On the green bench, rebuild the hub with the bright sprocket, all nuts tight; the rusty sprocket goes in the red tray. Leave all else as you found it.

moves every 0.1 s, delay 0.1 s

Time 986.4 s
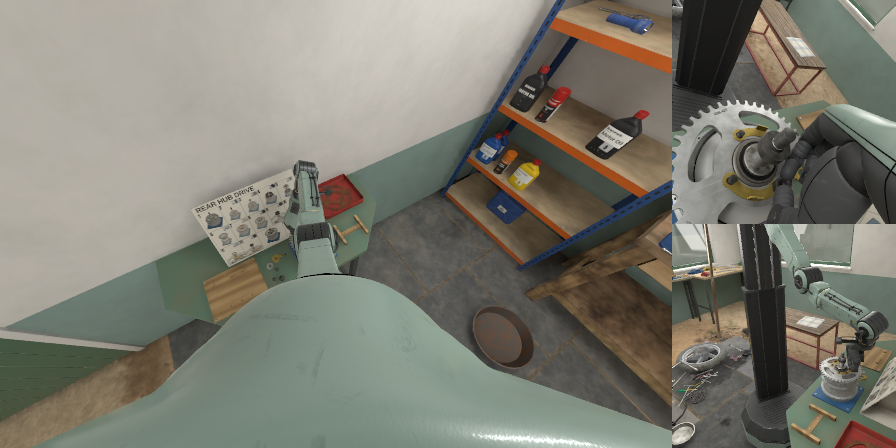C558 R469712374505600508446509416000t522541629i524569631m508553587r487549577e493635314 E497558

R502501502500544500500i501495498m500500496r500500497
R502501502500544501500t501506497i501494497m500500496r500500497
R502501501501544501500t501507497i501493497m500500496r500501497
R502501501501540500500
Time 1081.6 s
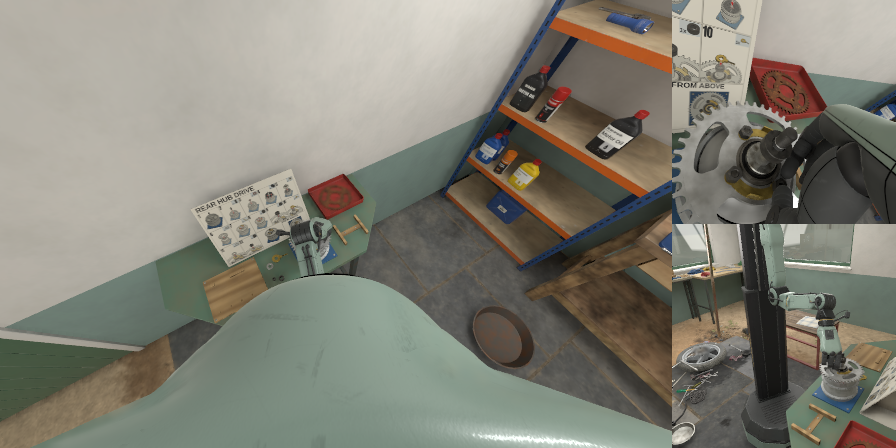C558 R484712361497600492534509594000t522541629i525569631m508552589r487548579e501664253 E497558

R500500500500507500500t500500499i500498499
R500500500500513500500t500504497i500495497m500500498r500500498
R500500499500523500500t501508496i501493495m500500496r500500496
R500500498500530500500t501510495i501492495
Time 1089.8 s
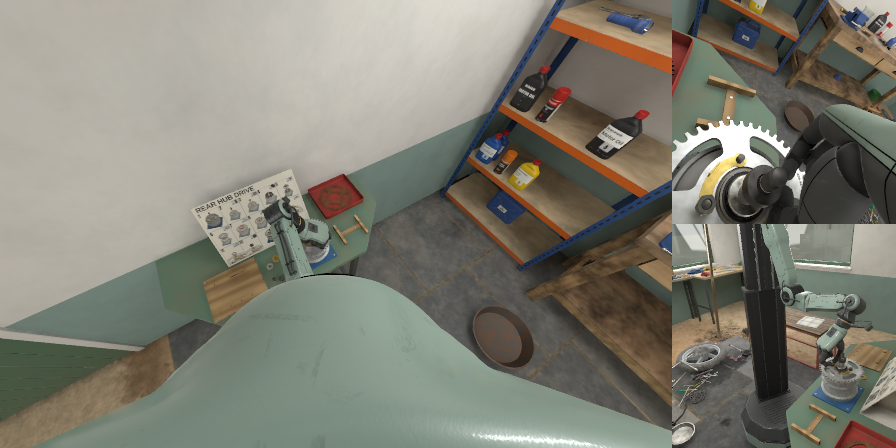C558 R484712359491600500600509503000t522541629i525568631m508553577r487550568e490658275 E497558

Rm500501499r500502499
Rt502508496i501493496r500501499
R500499502t500504498i500497498
R501498502500499500500t500499500i500501500m500499501r500499501
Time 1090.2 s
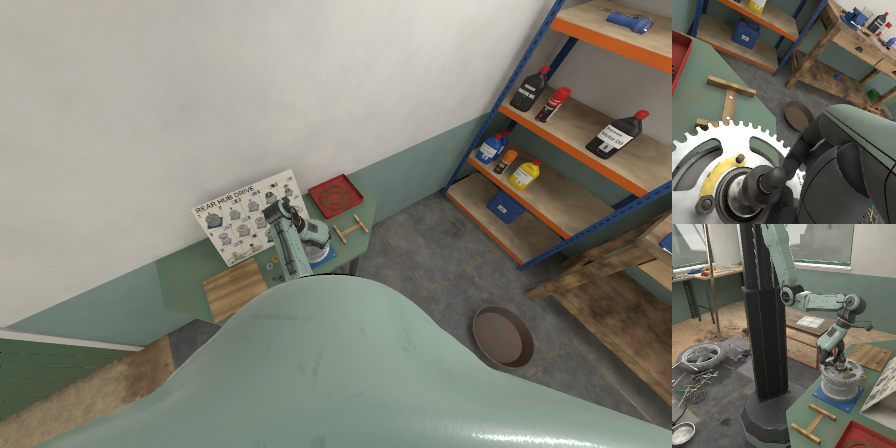C558 R484712359492600500600508503001t522541629i525568631m508554576r487551567e490658275 E497558

R501497502500485500500
R501497502499468500500
R501499500500461500500t500497500i499505500m500499504r500499504
R502499500501460501500t500498500m500500507r500499506
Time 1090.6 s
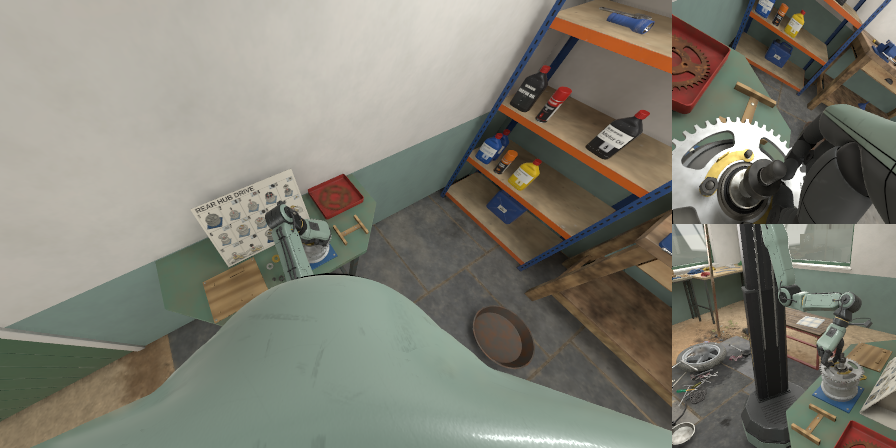C558 R484711360493600496591508541003t522540629i525570631m508553578r487550569e494661266 E497558

R501500501500461501500t500499500m500499508r500499507
R500502502500463500500m500500507r500499506
R500503502501465500500m500500505r500499505
R500503501501466500500m500500504
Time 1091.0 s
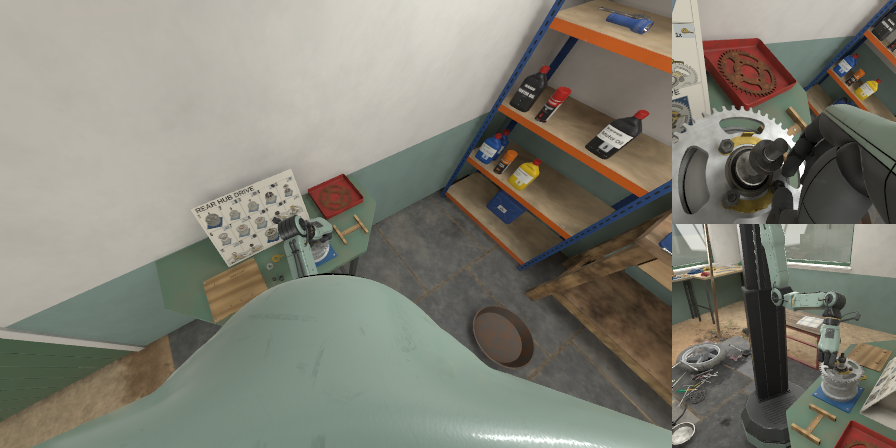C558 R484711361496600492555509583005t522539629i524573631m508552587r487549578e499663256 E497558

R500503500501473500500r500500502
R500501500501486501500
hold
hold
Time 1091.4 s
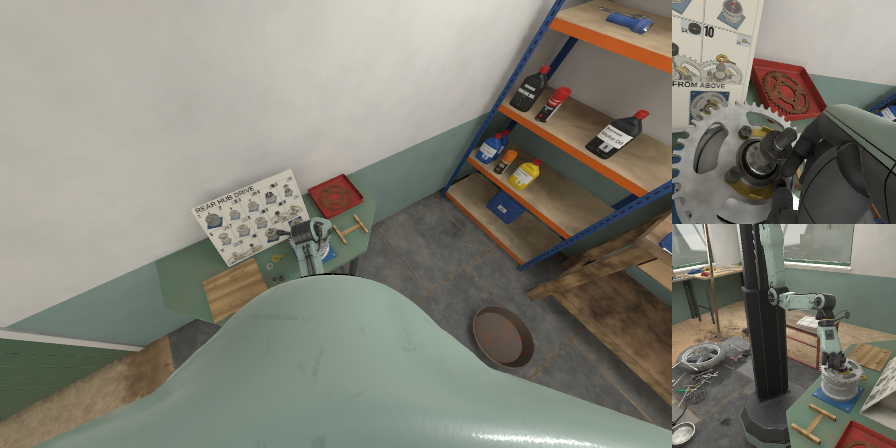C558 R484712361497600492532508594005t522539629i524573631m508552589r487549580e501664253 E497558

R500501500
hold
hold
R501500499
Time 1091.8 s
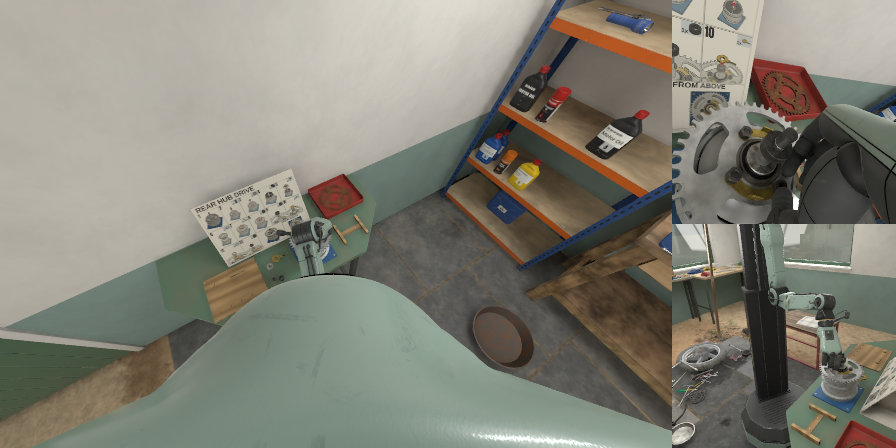C558 R484712361497600492532508594005t522539629i524573631m508552589r487549580e501664253 E497558

hold
hold
hold
R500500500500501500500t500504500i500497500
Rt500505500i500495500
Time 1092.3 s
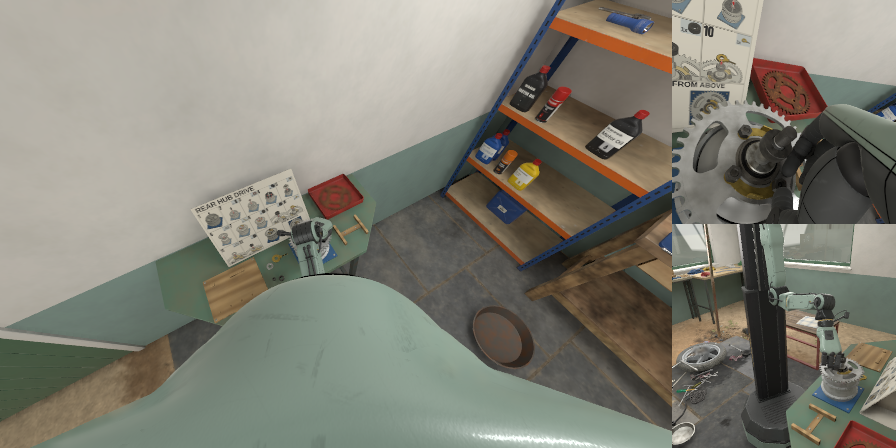C558 R485712361497600492533508594004t522539629i524573631m508552589r487549580e501664252 E497558

R500500499500502500500t500505500i500495500
R500500500500503500500t501499499i501495500
R500500500500507500500t500500499i500499500
R500500500500513500500t501503498i501497498m500500499r500500499
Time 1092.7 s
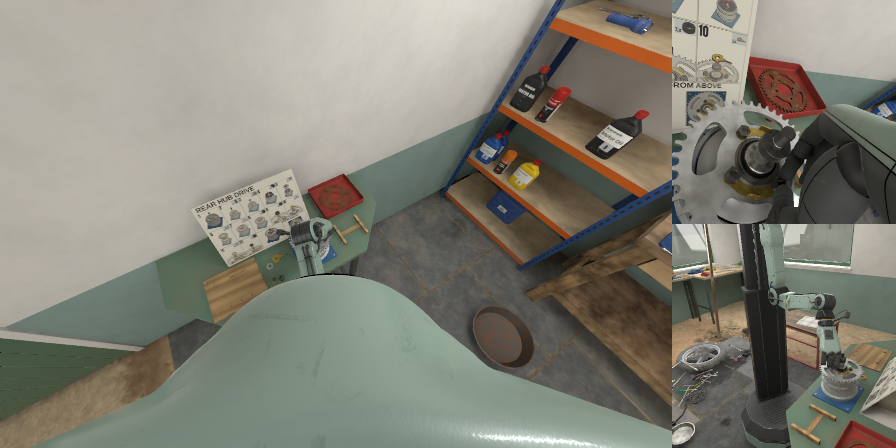C558 R484712361496600492539508592000t522541629i525568631m508552589r487549580e501664253 E497558

R500501499499523500500t501504498i501497497m500500497r500500497
R500500498499531500500t501506498i501496498m500500496r500500496
R499500498500535499500i501495498m500500496
R499500499500537499500t501506497m500500496r500500497
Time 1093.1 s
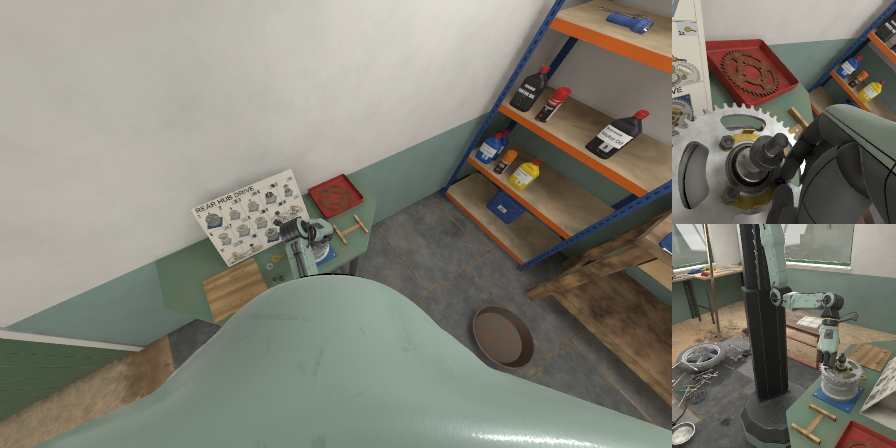C558 R484712360493600495574509567000t522541629i525568631m508552585r487549576e497663259 E497558

R499501499499539500500t501507497i501493497m500500496r500500497
R499501499499541500500t501508496m500500496r500500497
R499500500499541500500m500500497r500501497
R499500500499528500500t501509496i501492496m500501497r500501497
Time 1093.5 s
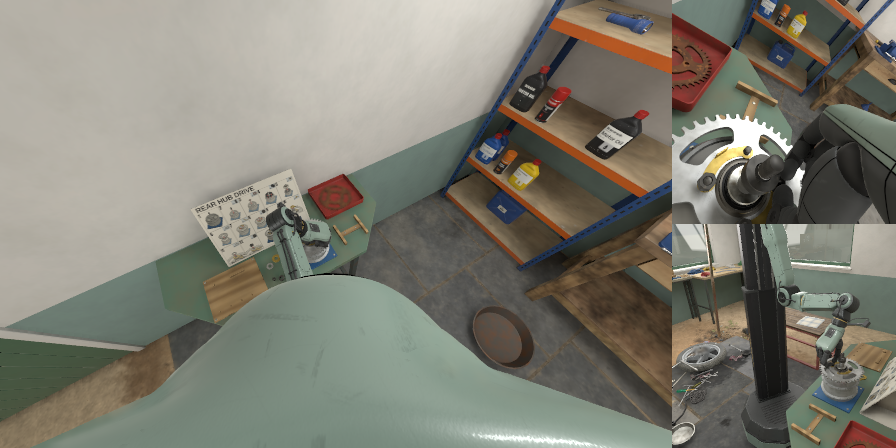C558 R484712359491600499599509513000t522541629i525568631m508552581r487549572e491659272 E497558

hold
R501500501t501510495m500501497r500501497
R501500501500500500500
hold
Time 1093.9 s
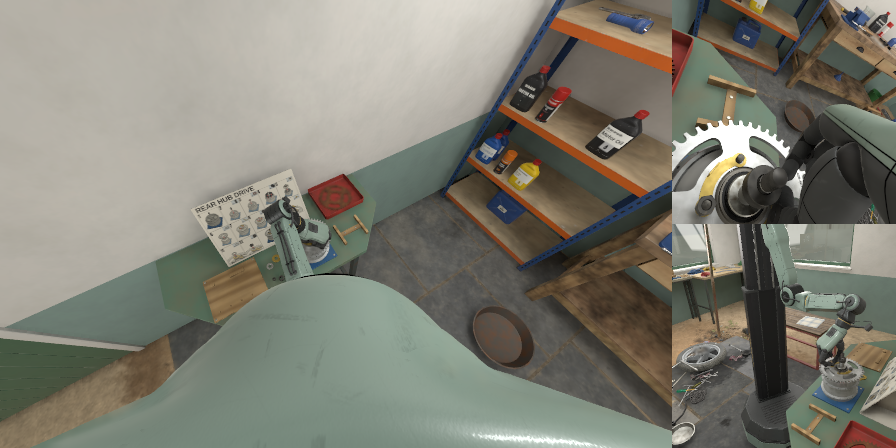C558 R484712360491600500600509503000t522541629i525568631m508553577r487550569e490658275 E497558

Rt501509495i501493496m500500499r500501499
R501499501t501504498i501497498
R501498501500499500500t500499500i501500500m500500501r500500501
R501497501500486500500i500501500m500500501r500499501
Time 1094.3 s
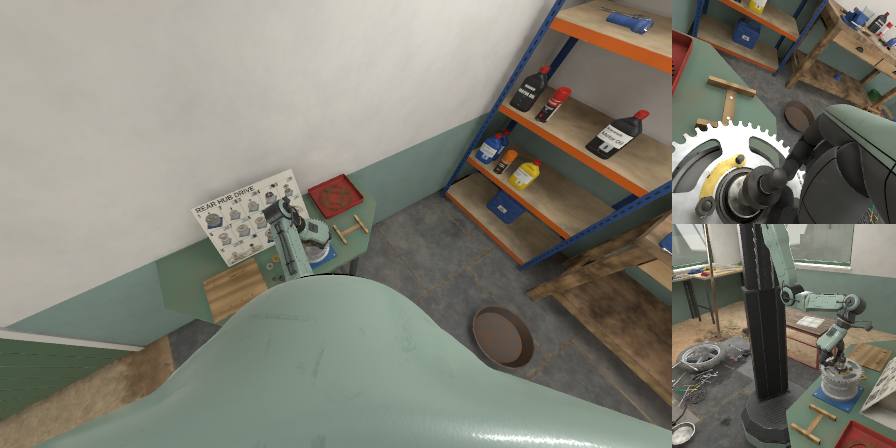C558 R484711360492600500600508504001t521541629i525568631m508553577r487551568e491658274 E497558

R501497502500469500500t500499500
R502499501500461500500t500498500i499504500m500499503r500499502
R501499500500460500500t500497500i499505500m500499507r500499506
R500500501500460500500t501499500m500500507r500499507
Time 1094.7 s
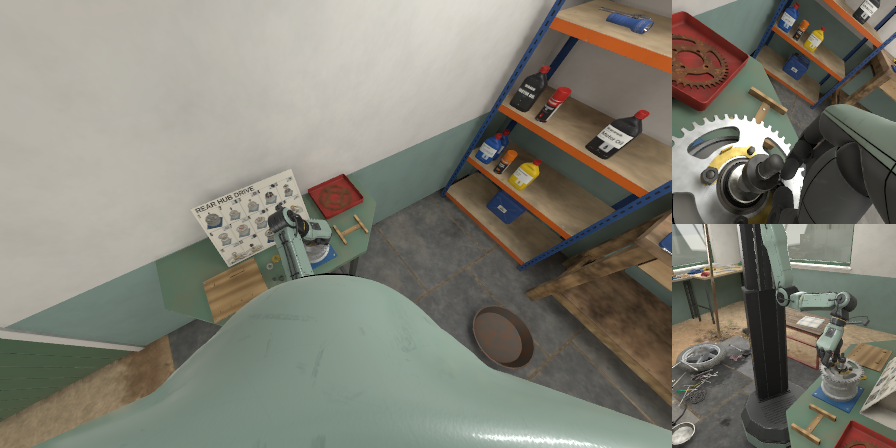C558 R484711360493600495584509554004t521539629i524572631m508552581r487550571e495662264 E497558

R500502501500462500500m500500507r500499507
R500503501501465501500m500500505r500499505
R500503501501467501500t500501499
R500502501501473500500m500500502
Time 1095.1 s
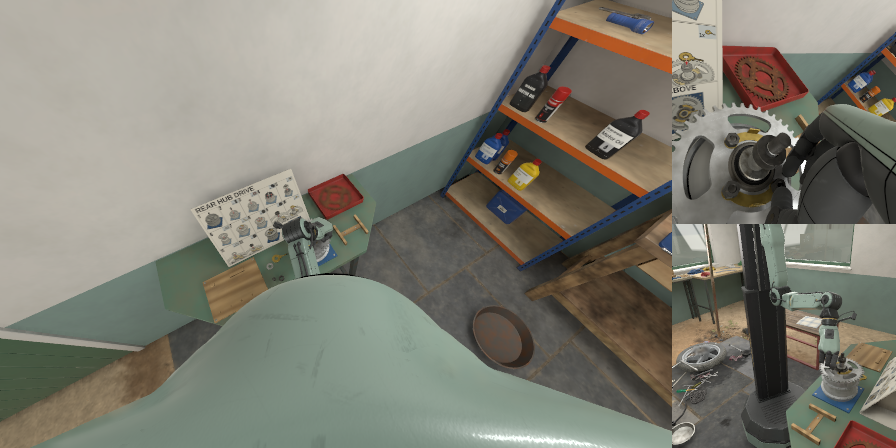C558 R485712361497600492544509590005t522539629i524574631m508552588r487548579e500663254 E497558

R500501501501486500500r500500501
hold
hold
hold
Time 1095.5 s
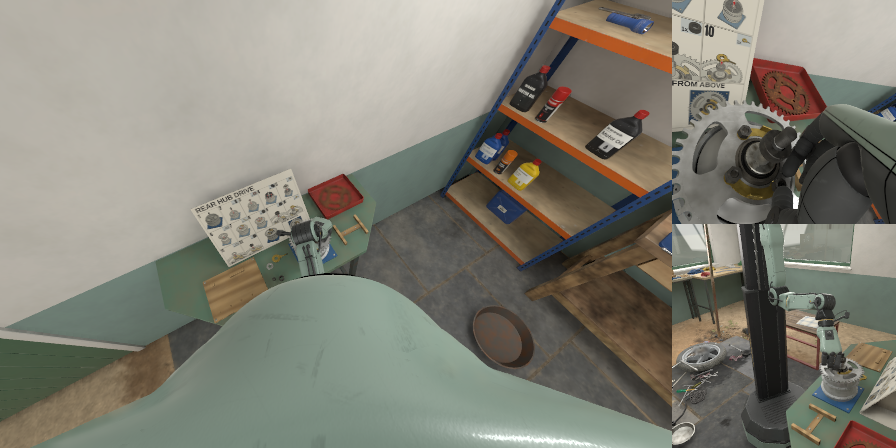C558 R485712361498600492532508594005t522539628i524574631m508552589r487548580e501664252 E497558

R500500499500501501500t500502500i501496499
R501500499500502501500t500504500i501494499
R501500500500502500500i501495500
R500500500500503500500t500499500i500495500
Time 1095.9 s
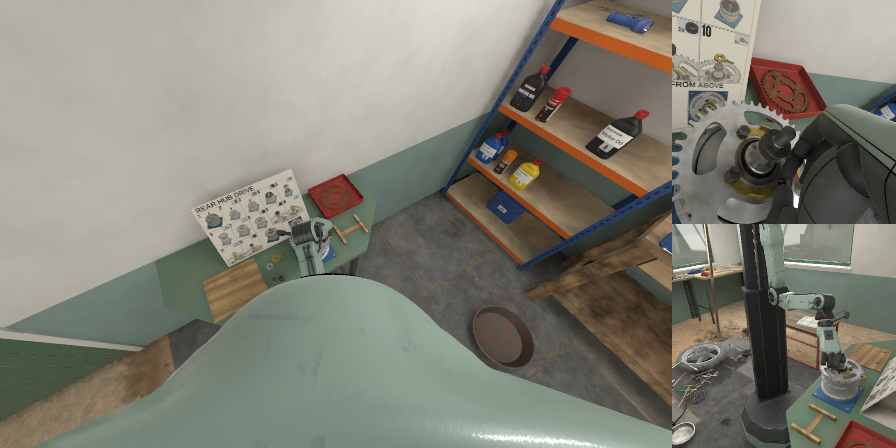C558 R485712361497600492534508594000t522541629i525569630m508552589r487548580e501664253 E497558

R499500500500507500500i499500500
R500501500500513500500t500503498i500497498m500500499r500500499
R500501499500523500500t501507497i501494496m500500496r500500496
R500500498499531500500t501509496i501493496
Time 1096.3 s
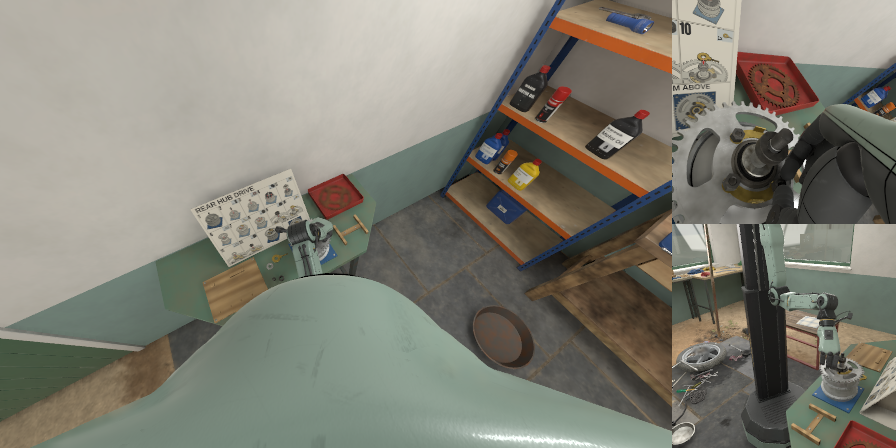C558 R485712361495600493553508584000t522541628i524568630m508552587r487548578e500663255 E497558

R499500498499534500500m500500496r500500496
R499500499500537499500t501509496i502491496m500500496r500500497
R499500499500540499500m500500496r500500497
R499500499499541500500t501510496m500500496r500500497
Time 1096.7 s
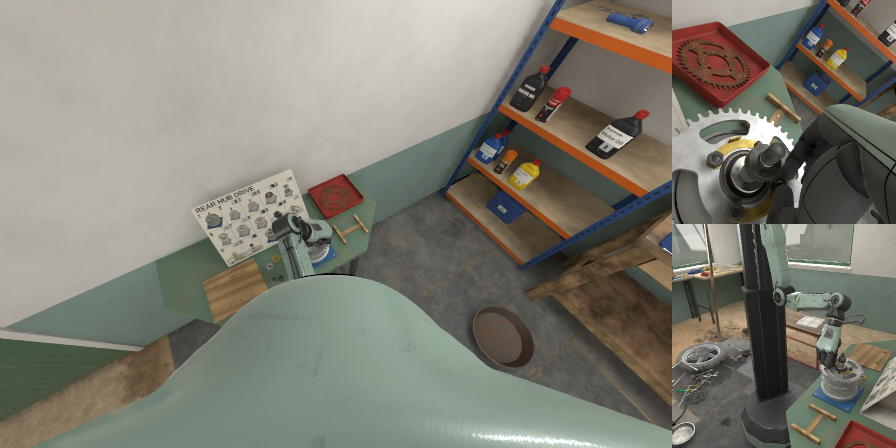C558 R484712360492600497590508542000t522541629i525568631m508552582r487548573e494661265 E497558

R498500499499540500500m500500496r500501497
R499500500499527500500
R500500501499511500500m500501497r500501497
hold
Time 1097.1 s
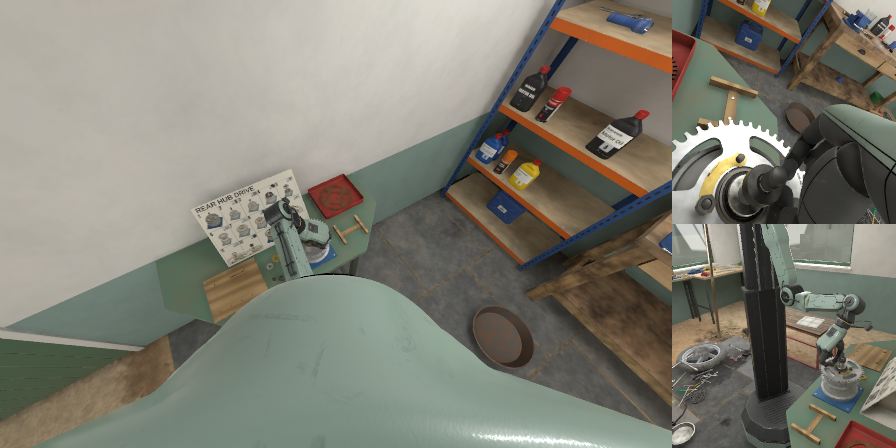C558 R484712359492600500600508503000t522541629i525568631m508553578r487549570e491658274 E497558

hold
R501499501t501506497i501495497r500501500
R501498501500497500500t500501500i500499500m500500501r500500501
R501497502500482500500t500499500i500501500
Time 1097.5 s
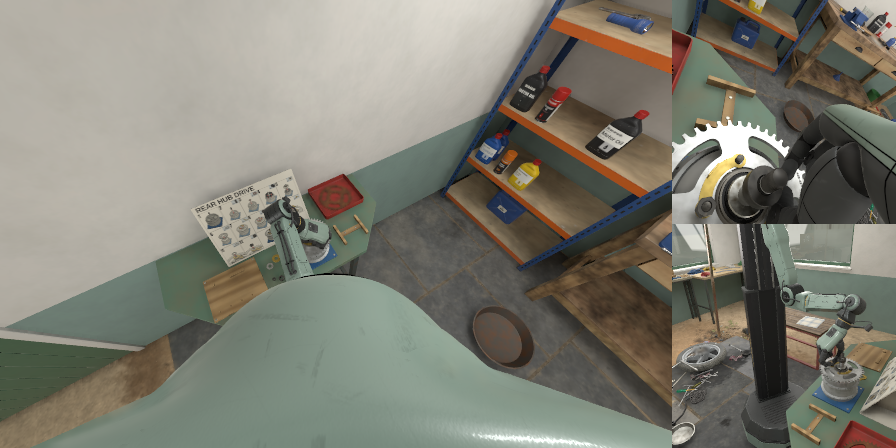C558 R484712359492600500600508505001t522541630i525568631m508553577r487550569e491658274 E497558

R502497502500466501500
R502498500500460500500t500499500i500502500
R501499500500460500500t500497500i499505500m500499505r500499505
R500501501500461500500t500498500m500500507r500499507
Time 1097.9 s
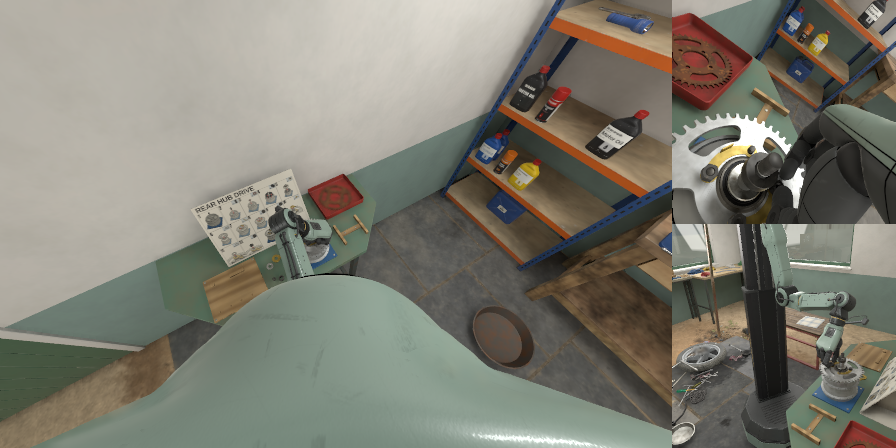C558 R484711360493600494582509556003t522539629i525570631m508553579r487549571e496662263 E497558

R500503502501463500500t500500499m500500507r500499507
R500503502501465501500m500500507r500500505
R500503501501467501500
R500502500501476500500r500500502
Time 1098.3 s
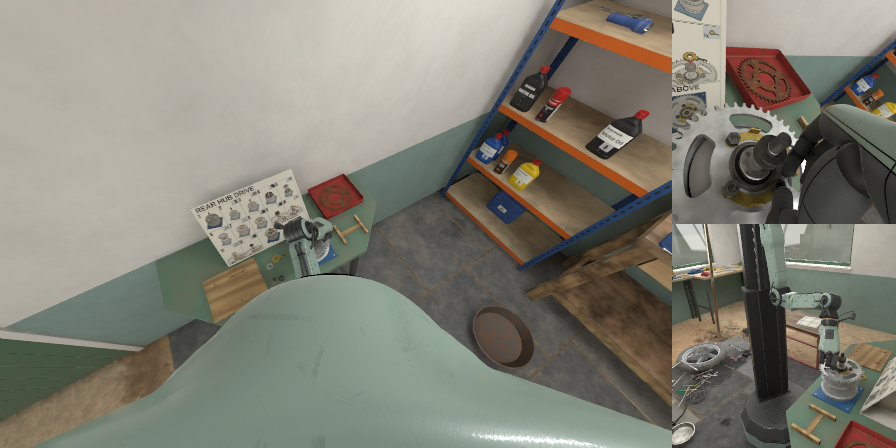C558 R485712361497600492541509591005t522539628i524573631m508553588r487548579e500663254 E497558

R500501500501489500500
Rm499500501
hold
Ri500499499
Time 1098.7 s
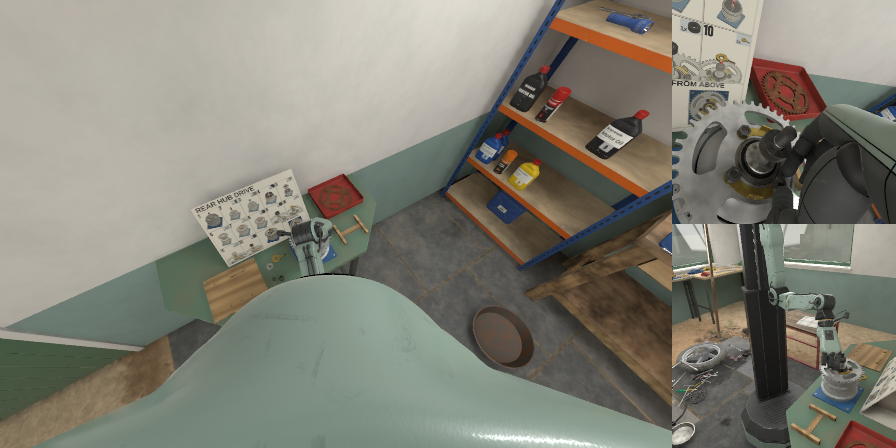C558 R485712361498600492532508594005t522539628i524573631m508553589r487548580e501664252 E497558

Rt500503500i500496499
R500500500500501500500t500505500i500495500
R500500500500502500500i500495500
R500500500500502500500t500499500i500495500
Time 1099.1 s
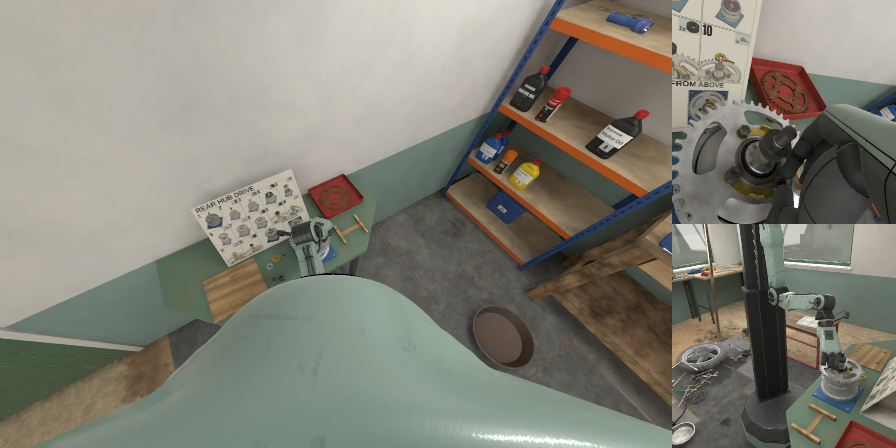C558 R485712361498600492534508594000t522542629i524569631m507552589r487548580e501664253 E497558

R500500500500505500500t500500499i500499499
R501500500499511500500t501503498i501497498m500500499r500500499
R500500499499519500500t501507497i501494496m501500496r500500496
R499500498500528500500t501509496i501492496
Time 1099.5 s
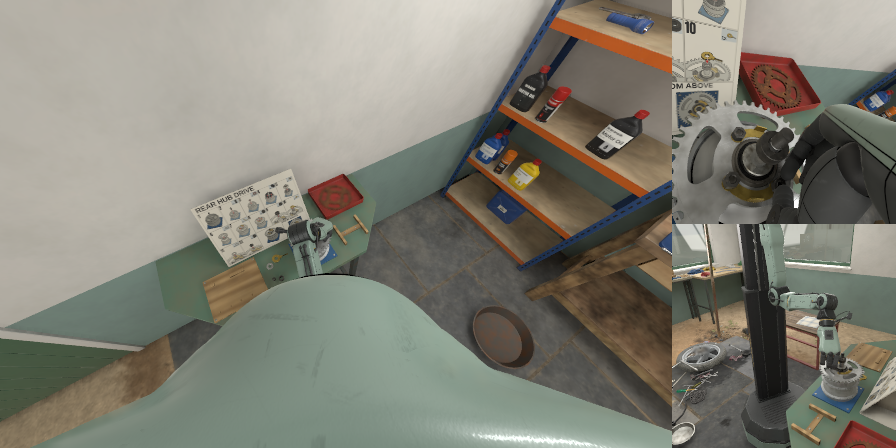C558 R485712360496600492549509586000t522541629i525568630m508553588r487548578e500663255 E497558

R499500498500533500500m500500496r500500496
R499500499500536500500t502510496m500500496r500500497
R499500499500539500500m500500496r500500497
R499500499500541500500m500500496r500500497
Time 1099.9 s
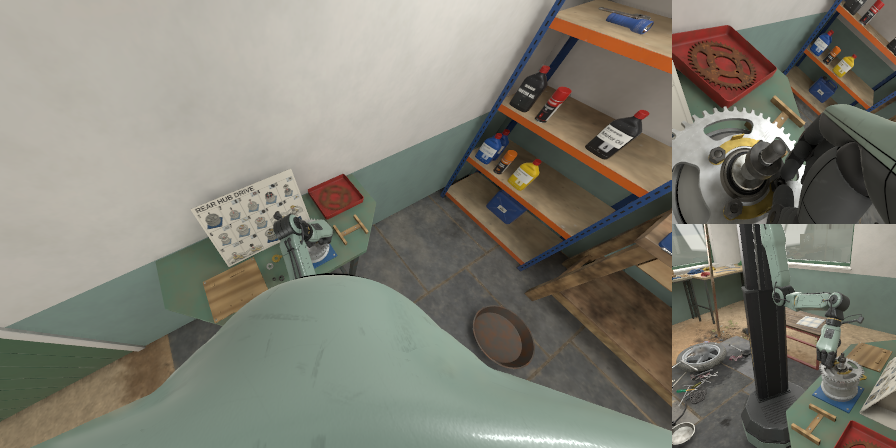C558 R484712360492600497587509548000t522541629i524568631m508553582r487548573e495662264 E497558

R499501499499541500500m500500496r500501497
R499500500499534500500
R500500501499517500500m500500497r500501497
R501500501499505500500
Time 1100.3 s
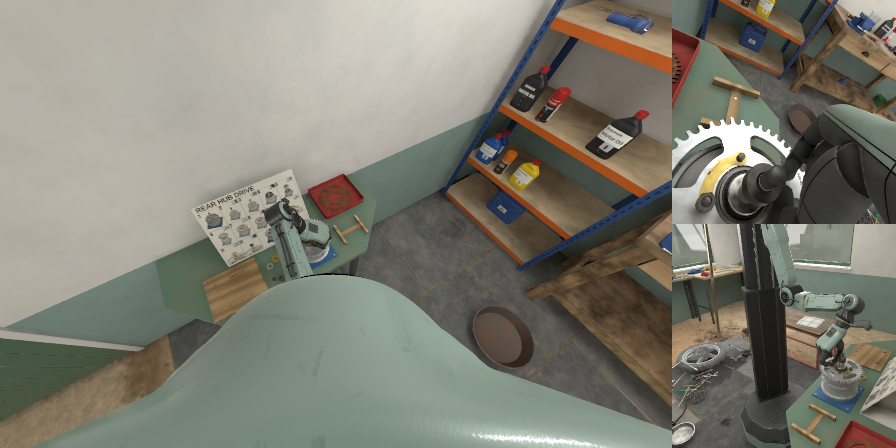C558 R484712359491600500600509504000t522541629i524568631m508553578r487549570e491659274 E497558

Rt502510495m500501498r500501498
hold
Rt501506497i501495498
R501498501t500501500i500499500m500499501r500499501
R501497501500491500500t500499500i500501500
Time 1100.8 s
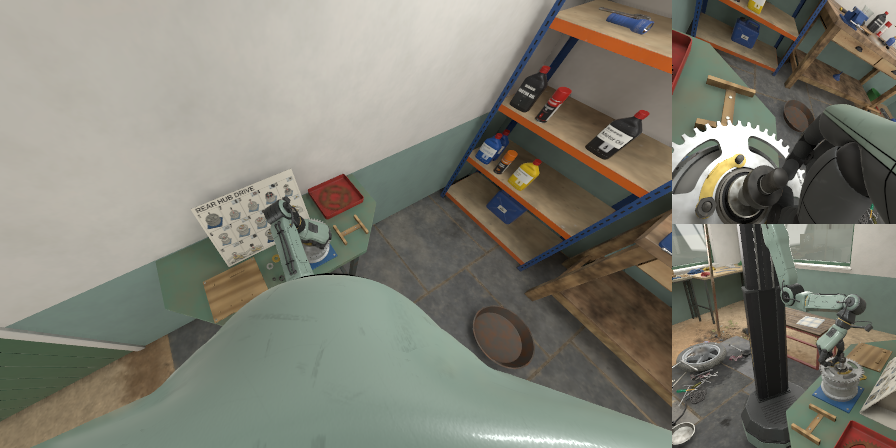C558 R484712359492600500600508503000t522541629i524568631m508554576r487550568e491658275 E497558

R502497502500475500500
R502498501500463500500t500499500i500502500
R501499501500460500500t500497500i499505500m500500505r500499505
R500500501500460500500t500498500m500500507r500499507
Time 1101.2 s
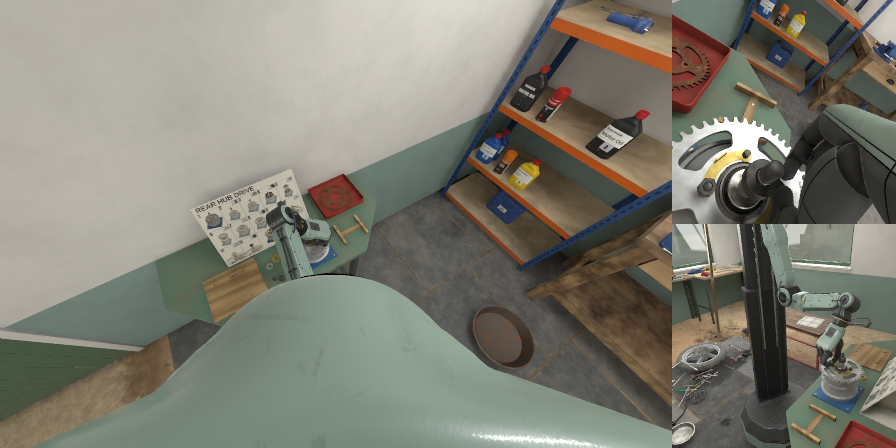C558 R484711360493600496590508542002t522540629i524570631m508553578r487549569e495661265 E497558

R500502501501461501500t501499499m500500507r500499507
R500503502501464501500i500501500m500500507r500500505
R500503502501466500500m500500503r500500504
R500502501501469500500m500500503
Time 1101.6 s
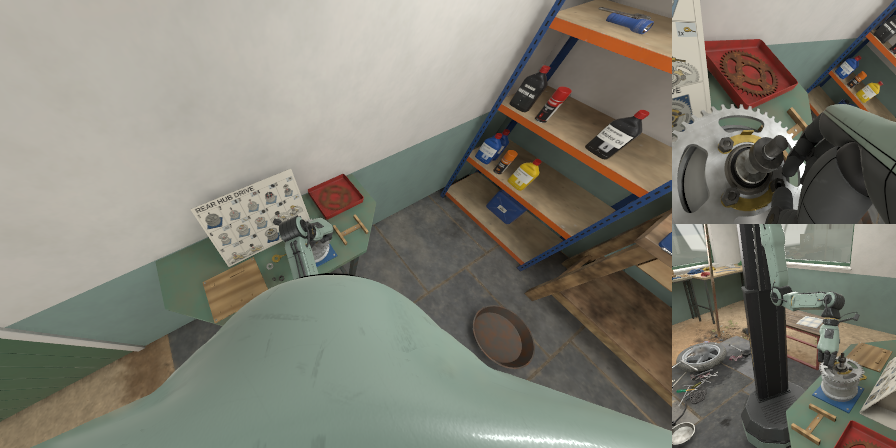C558 R485711361496600492554509584005t522539629i524574631m508552587r487548578e500663255 E497558

R500501500501481501500m500500502
Rt500501500
R500501500500499500500
hold
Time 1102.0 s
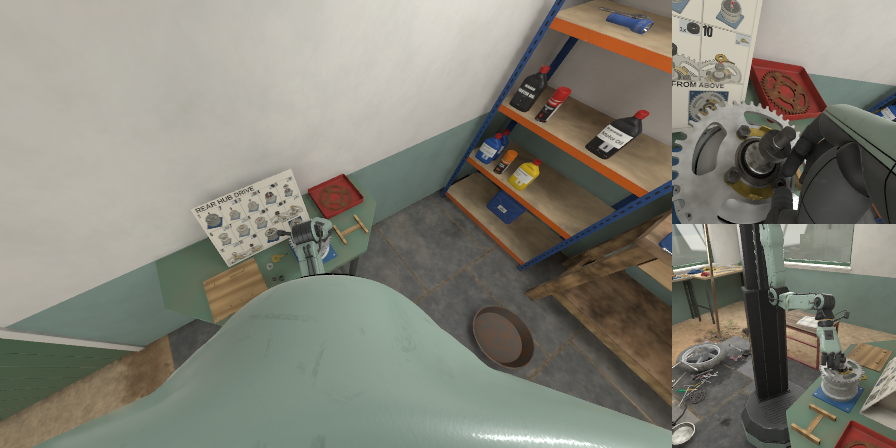C558 R485712361497600492532508594005t523539628i524574631m508552589r487548580e501664252 E497558

R500500500
hold
hold
R500500500500501500500t499503500i500496500
R500500500500502500500t500504500i501495500
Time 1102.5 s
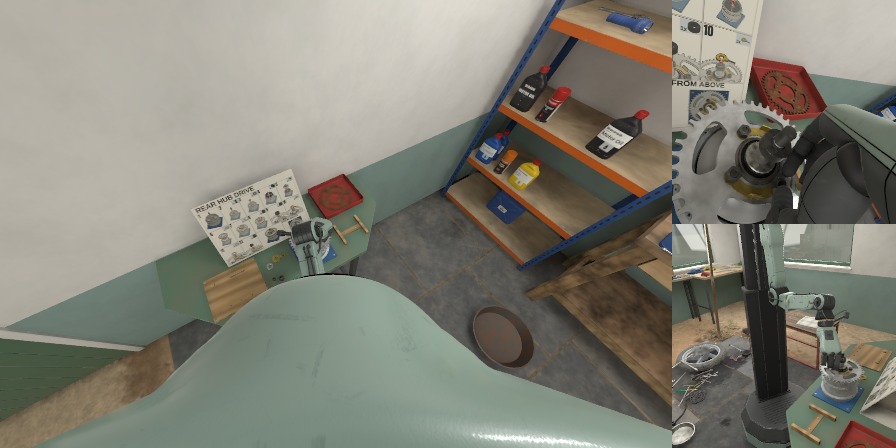C558 R485712361497600492533508594003t522540628i524573631m508552589r487548580e501664253 E497558

Rt500504500i501495500
R500500500500502500500t500499500i501495500
R500500500500508500500i500497500
R500500500500514500500t500503498i500497498m500500499r500500499
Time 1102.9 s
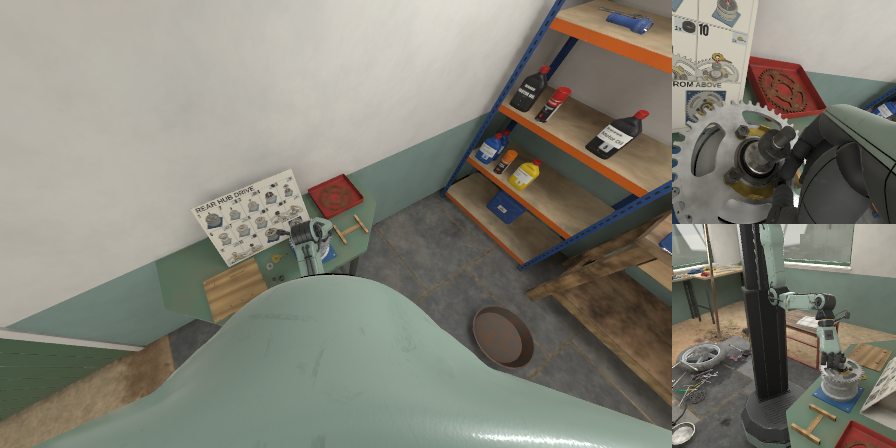C558 R485712361497600492539508592000t522541629i525568632m508552589r487548580e500664253 E497558

R500501498500522500500t501507497i501495496m500500497r500500497
R500501498500530500500t501509496i501492495m500500496r500500496
R499500498499535500500m500500496r500500496
R499500498499538500500t502509496m500500496r500500496
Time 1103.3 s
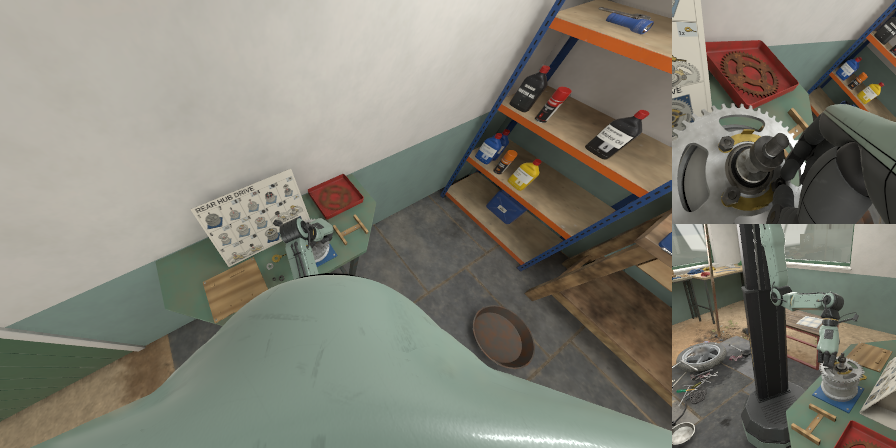C558 R485712360493600494574509567000t522541629i524568631m508552585r487548576e497663259 E497558

R499500499500539500500m500500496r500500497
R499500499500540500500m500500496r500500497
R499500499499540500500m500500496r500501497
R499500500499528500500
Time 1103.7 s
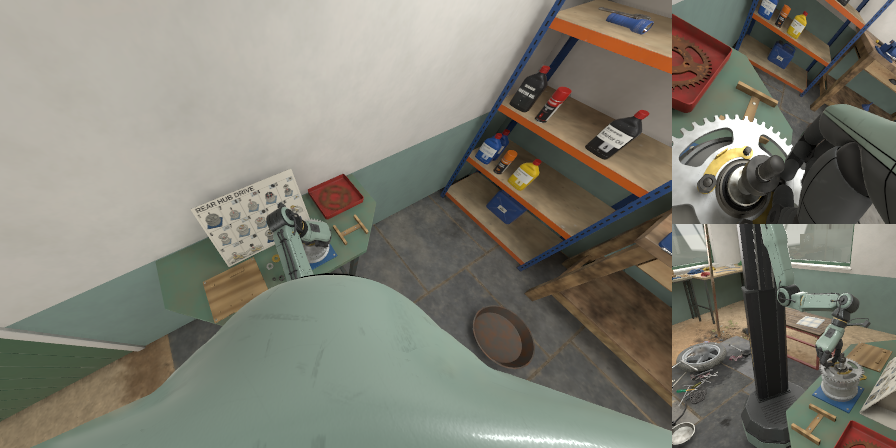C558 R484712360491600500599509513000t522541629i524568631m508552580r487548571e492659272 E497558

R500500501t501510496m500500497r500501497
R501500501499502500500
Rm500501498r499501498
Rt501509496r499501499
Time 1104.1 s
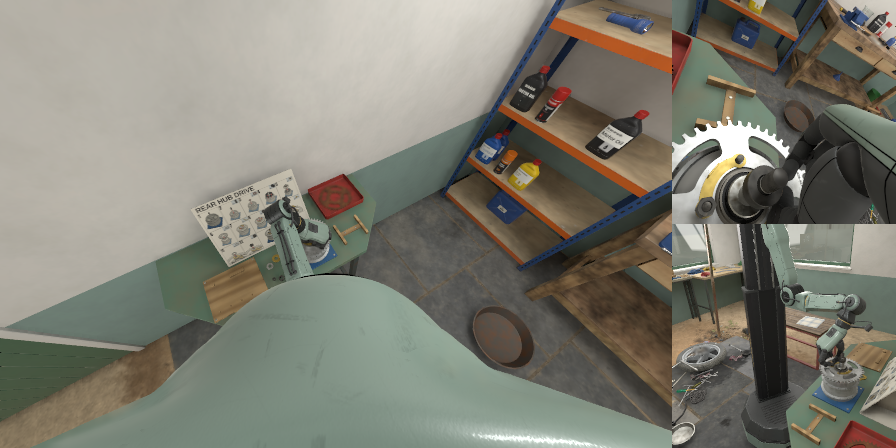C558 R484712360492600500600508503000t522541629i524568631m508553577r487550568e490658275 E497558

R501499501t501504498i501496498r500501500
R501498501500499500500t500499500i500501500m500499501r501499501
R501497501500487500500
R502497502500470501500t500499500
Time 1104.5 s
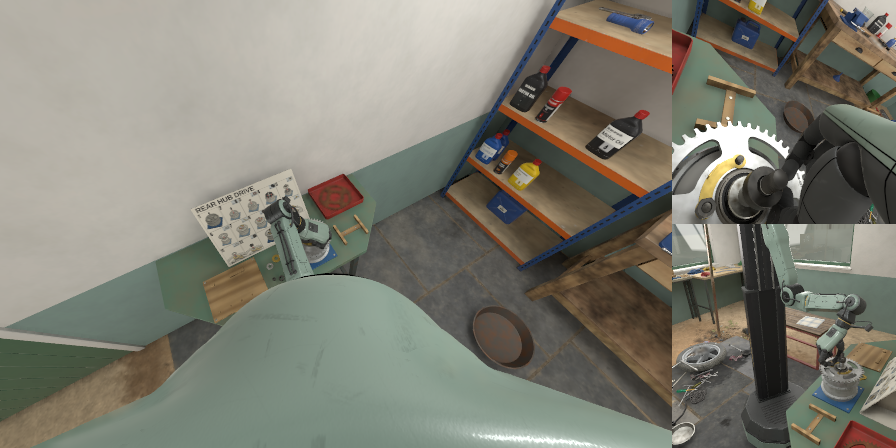C558 R484711360492600499599508511001t522540629i524568631m508552577r487549569e491659273 E497558

R502499501500461501500t500497500i499505500m500500504r500499503
R501500500501460500500t500498500m500500507r500499506
R500500501501460500500t500499500m500500507r500499507
R500501502501462500500m499500507r500500506
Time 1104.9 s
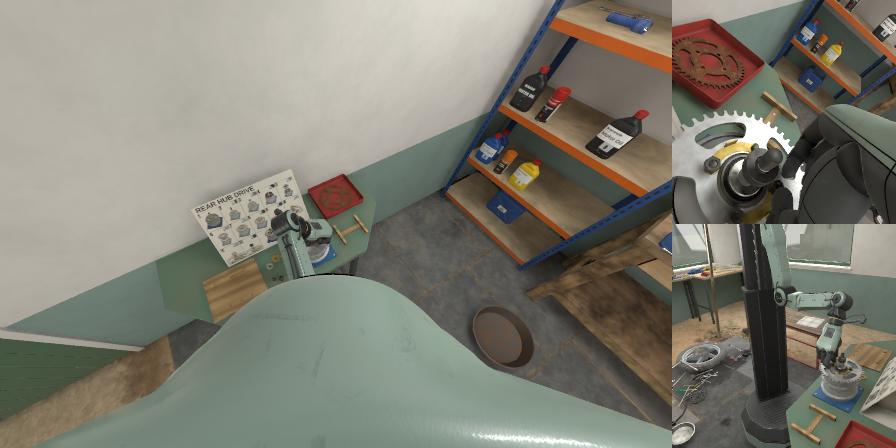C558 R485711360494600494576509565005t522538629i524573631m508552584r487548575e497662261 E497558

R500503502501465500500t501501500m499500505r500500505
R499504501500466500500
R500502500500472501500m500501502
R500501500501485501500
